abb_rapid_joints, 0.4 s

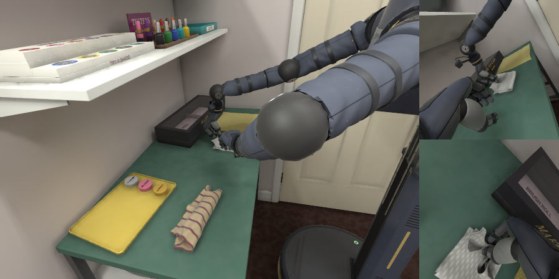R joints 59 1 -63 35 48 -71 21, 623 -53 492, -46 -9 -88, 87 17 -47, 0, tips 15 39 125, 22 51 126, 4 49 126, -13 47 122, -28 49 109. L joints 72 56 -117 109 124 13 -55, 478 121 560, 26 -33 -91, -56 71 -43, 20, tips 15 -29 124, 21 -64 125, 4 -65 125, -13 -65 122, -28 -67 109. Torso joints 785. Base. Camera 230 784 1021, 40 -77 -50, -90 -44 -6
T_ROB_R: MoveAbsJ [59.3,0.6,-63.0,35.5,48.3,-70.5,20.8], vmax, fine, tool0;
T_ROB_R: g_MoveTo 0.0;
T_ROB_R: Set_thumb [15.4,39.0,125.0];
T_ROB_R: Set_index [21.9,50.8,125.8];
T_ROB_R: Set_middle [3.8,48.5,125.8];
T_ROB_R: Set_ring [-12.5,46.8,121.7];
T_ROB_R: Set_little [-27.6,49.4,109.5];
T_ROB_L: MoveAbsJ [72.2,55.8,-117.3,109.3,124.3,12.8,-55.2], vmax, fine, tool0;
T_ROB_L: g_MoveTo 20.5;
T_ROB_L: Set_thumb [15.0,-29.0,124.3];
T_ROB_L: Set_index [21.0,-64.1,125.3];
T_ROB_L: Set_middle [3.8,-64.8,125.0];
T_ROB_L: Set_ring [-12.6,-65.0,121.6];
T_ROB_L: Set_little [-27.6,-66.6,109.4];
Set_torso [784.7];
Set_base [0.0,0.0,0.0];

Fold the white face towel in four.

T_ROB_R: MoveAbsJ [57.7,3.1,-63.5,41.0,46.1,-67.8,23.3], vmax, fine, tool0;
T_ROB_R: Set_thumb [15.6,36.0,124.0];
T_ROB_R: Set_index [21.5,55.7,124.8];
T_ROB_R: Set_middle [3.9,59.6,125.8];
T_ROB_R: Set_ring [-13.5,64.0,123.7];
T_ROB_R: Set_little [-28.6,61.5,109.4];
T_ROB_L: MoveAbsJ [72.3,55.8,-117.4,109.3,124.4,12.9,-55.3], vmax, fine, tool0;
T_ROB_L: Set_thumb [15.0,-28.7,124.2];
T_ROB_L: Set_index [21.2,-64.6,125.3];
T_ROB_L: Set_middle [4.1,-65.5,124.9];
T_ROB_L: Set_ring [-12.7,-65.2,121.7];
T_ROB_L: Set_little [-27.6,-66.8,109.4];
